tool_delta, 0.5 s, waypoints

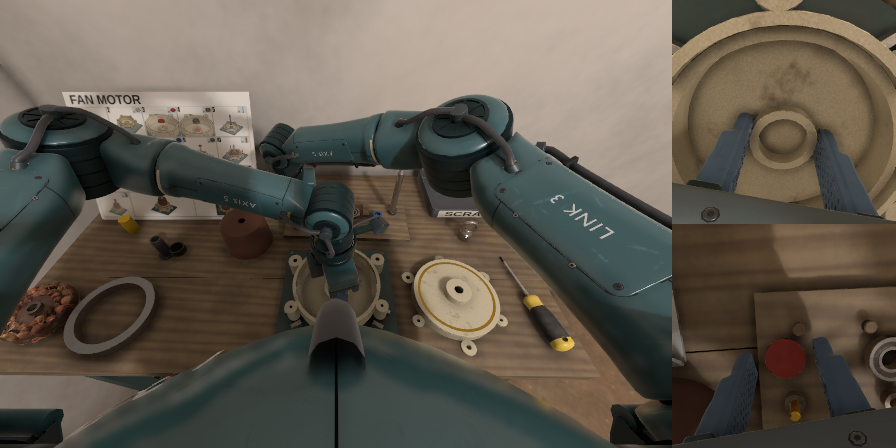R -103 446 451, -3 97 24, 99 -1 14, 44. L 3 442 228, 5 100 0, 26 -1 -97, 46. Base. Head 0 49. Camera 489, 0 75 66, 100 0 0

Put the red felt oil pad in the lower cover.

R500500500 L500500502496497501491 B500500500
